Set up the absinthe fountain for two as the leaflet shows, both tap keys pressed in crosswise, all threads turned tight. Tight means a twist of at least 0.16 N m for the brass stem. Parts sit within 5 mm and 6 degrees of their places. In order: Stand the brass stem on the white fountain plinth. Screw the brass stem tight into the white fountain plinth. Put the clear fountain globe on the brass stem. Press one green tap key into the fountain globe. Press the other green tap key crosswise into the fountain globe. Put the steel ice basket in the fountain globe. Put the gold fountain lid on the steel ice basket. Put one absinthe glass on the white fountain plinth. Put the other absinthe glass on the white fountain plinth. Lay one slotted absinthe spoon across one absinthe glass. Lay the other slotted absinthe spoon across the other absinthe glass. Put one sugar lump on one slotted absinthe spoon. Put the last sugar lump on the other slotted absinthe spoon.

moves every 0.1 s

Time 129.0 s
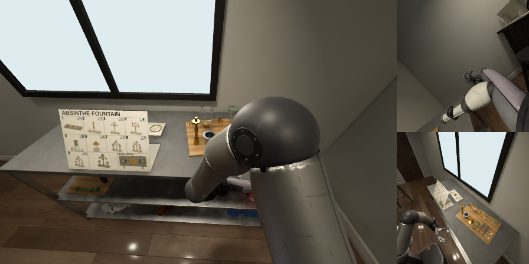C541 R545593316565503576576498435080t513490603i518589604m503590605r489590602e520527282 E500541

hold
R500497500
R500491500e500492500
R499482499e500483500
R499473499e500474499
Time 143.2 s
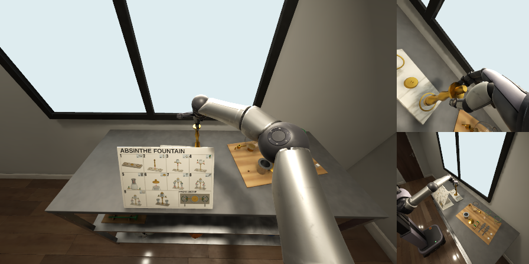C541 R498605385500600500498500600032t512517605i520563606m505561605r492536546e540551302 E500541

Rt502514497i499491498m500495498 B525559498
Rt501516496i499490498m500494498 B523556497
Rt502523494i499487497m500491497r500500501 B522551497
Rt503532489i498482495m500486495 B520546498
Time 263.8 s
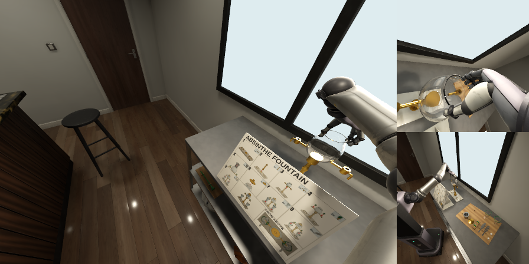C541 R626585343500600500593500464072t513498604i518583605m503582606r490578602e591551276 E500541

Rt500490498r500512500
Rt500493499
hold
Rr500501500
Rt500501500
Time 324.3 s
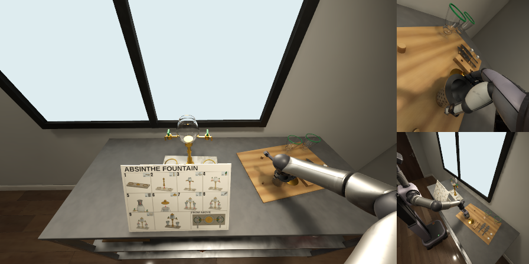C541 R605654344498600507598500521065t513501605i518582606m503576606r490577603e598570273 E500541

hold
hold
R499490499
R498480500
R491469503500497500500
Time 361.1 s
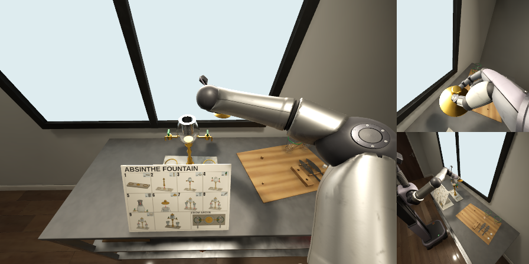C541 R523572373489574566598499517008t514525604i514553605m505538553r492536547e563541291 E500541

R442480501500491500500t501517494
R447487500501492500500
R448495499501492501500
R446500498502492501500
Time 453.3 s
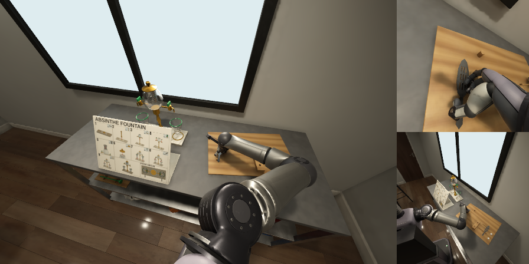C546 R528667369466593489565532569024t514514591i513565592m505536562r491534555e574594301 E439546

R488499505499524501500
R488499505500525501500e489509513
R488499505500525500500i500499499e488509514
R489499505500525500500
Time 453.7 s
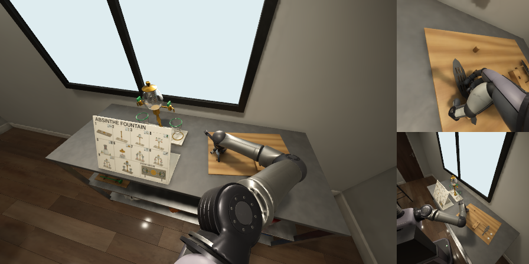C546 R525667371463593498581533549024t514514591i513565591m505536562r491534555e570597305 E439546

R489499505500524500500
R489499505500524500500
R489499504500524500500
R490499504500524500500
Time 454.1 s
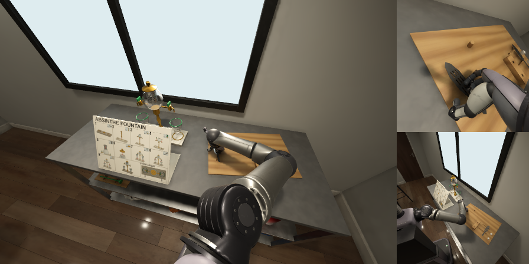C546 R522667373463593506590533528024t514514591i513565591m505536562r491534555e566599310 E439546

R490499504500524500500i500499501
R491499504500524499500
R491499503500525499500
R491498503500525499500e485504513
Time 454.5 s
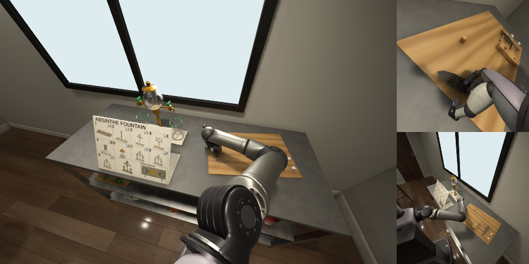C546 R519667375467593517594533500024t514514591i513564592m505536562r491534555e562599315 E439546

R491499503500525500500
R493499503500524500500
R496499503500521500500
R500499504500516500500
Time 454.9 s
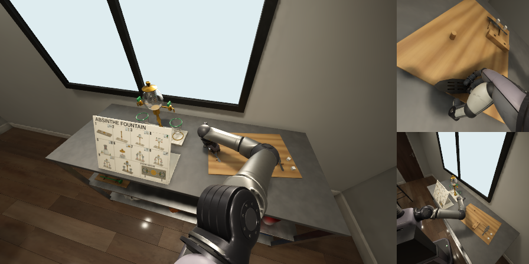C546 R517667376472593524592533478024t514514591i513564592m505536562r491534555e557600319 E439546

R506499506500510500500
R512499507
R515499509
R516499508
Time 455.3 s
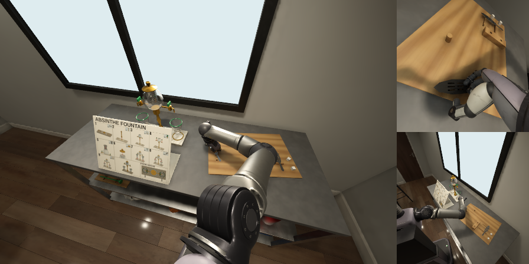C546 R520667378475593527589533467024t514514591i513564592m505536562r491534555e557600319 E439546

R512499506
R507499503i500500499
hold
hold
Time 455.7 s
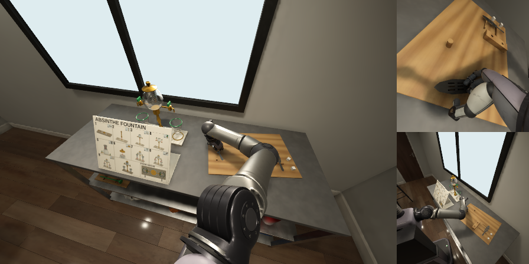C546 R523667380475593527588533467024t514514591i513564592m505536562r491534555e557600319 E439546

hold
Rt500501500
R500498499500501498500t500503500i500497500m500500499
R500499499499501496500t500505499i501495499m500500497r500500498
R501499499497501494500
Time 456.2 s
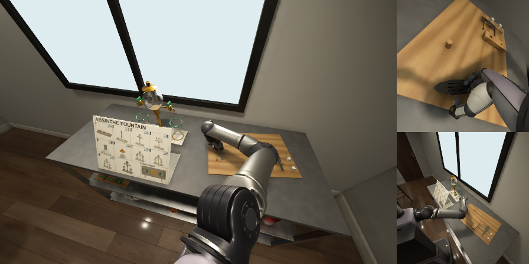C546 R524667380477594527589531467021t514516590i514563591m505537561r491534555e557600319 E439546

R501500499496501492500t500505499i501494499m500500497r500500498
R502501498496502491500t500503500i500497500m500500497r500500498
R502501498496502491500t500504499i500496499r500500498
R502501498496502491500t500502500m500500497r500500498
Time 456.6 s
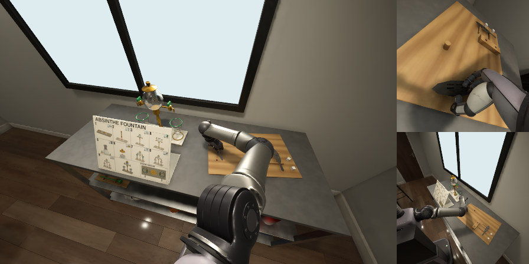C546 R524668380486596523591522464014t514521590i514558591m505537557r491534552e554597323 E439546

R502501498496502491500t501504499i501495499r500500498
R503501499496502490500t501504499i501495499m500500497r500500498
R503501499496502490500t501505499r500500498
R503501499496502489500t501504500i501495499m500500498r500501498
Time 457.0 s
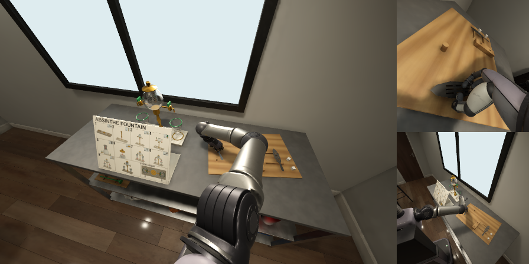C546 R526669379498598518592509461007t514526588i515554590m505537554r491534550e549594327 E439546

R502501499496502489500t501504500m500501498r500501498
R501502499496501490500i500495498r500501498
R500501499t500503500i500495498
Rt500503500r500501499
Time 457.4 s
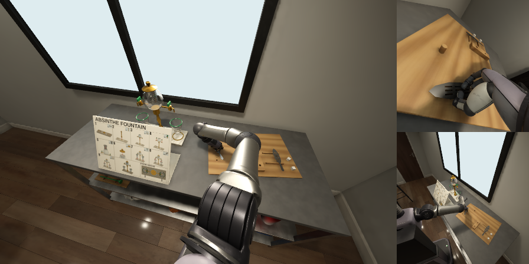C546 R527669379508599514592499460002t515530588i515551591m505538553r491535547e544596329 E439546

Ri501495498
Ri501498499
Rt500499501i500499499m500500501
R499499500t500498501i500500499m500500502r500500501
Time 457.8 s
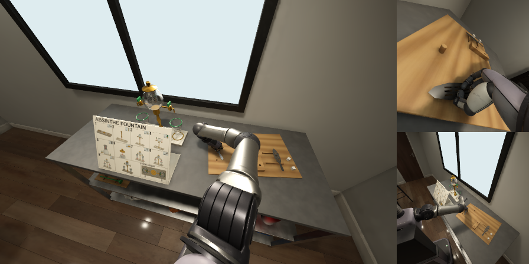C546 R527670379508599514592498460000t515531588i515550591m505538553r491536547e544597329 E439546

Rt500497502i500501500m500499503r500499502
Ri500501500m500499503r500499503
Rt500497502i500501500m500499503r500499503
Rm500500503r500499503
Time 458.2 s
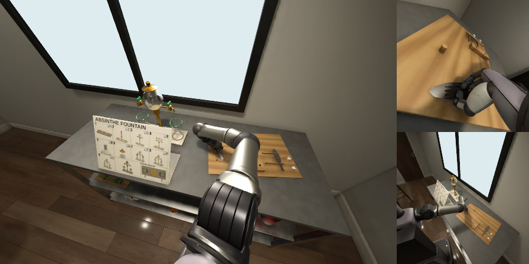C546 R527670379508599514591498460002t515529589i515552592m505536557r491535550e544597329 E439546

R499500499t500497501i500501500m500500503r500499503
R499501499t499496501i499502500m500500504r500499504
R499502499t499495501m500500504r500500504
R499502500i499502500r500500503
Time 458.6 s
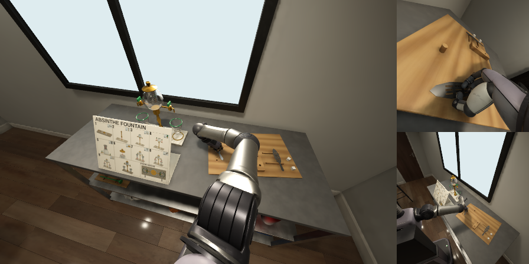C546 R526670379508599514591498460005t515527589i515553592m505536561r491534555e544598329 E439546

R499503499i500502500m500500502
R499503499t500496502i500502500
R499504499i500502500
R500499499t499495502
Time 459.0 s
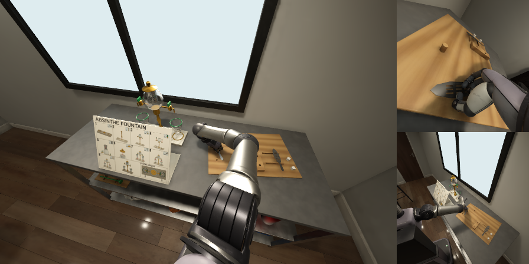C546 R526670380508599515591498460006t515527589i515554591m505536562r491534556e543598329 E439546

Rt499494503i499502500
hold
hold
R500500499i500502501
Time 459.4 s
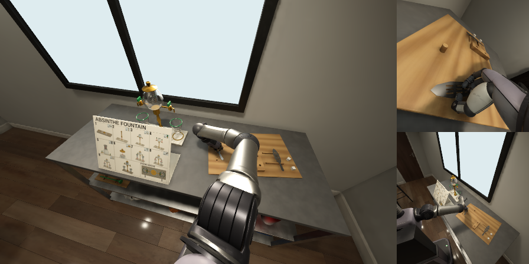C546 R526670380508599514592498460008t514524590i515554591m505536562r491534556e543598329 E439546

Rt500496503
R500501499t500499501i500499500
R500502499t501504499i501494498m500500498r500500498
R500503499t501509497i501490496m500500497
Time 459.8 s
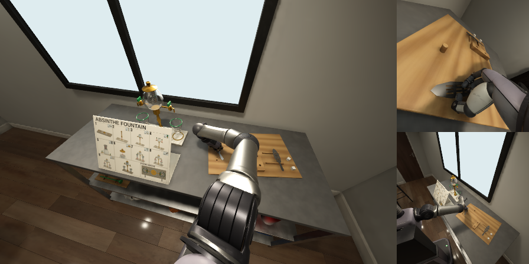C546 R526670380508599514591498460007t515525589i515554591m505536561r491534555e543598329 E439546

R500504499i501491496r500500497e499509497
Rt501504500i501496498m500500497
Rt500499502i500500499m500500497r500500498
R499502499t500496503i500501500r500500498
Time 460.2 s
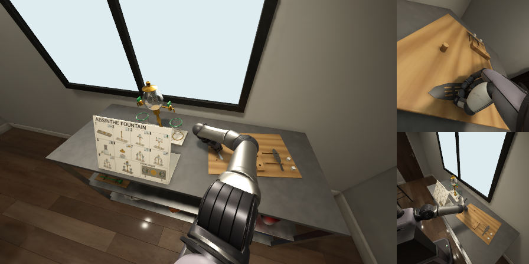C546 R526671380508599514592498460000t515532587i515550590m505536558r491534552e543600329 E439546

Rt499495503i499502500m500500497r500500498
Rt499494503m500501498r500501498
Rt499494503i499503501m500501500r500501499
Rt499494503m500500502r500500501
R500502498m500500503
Rt499494503r500500502
Ri500503501m500500502r500500502
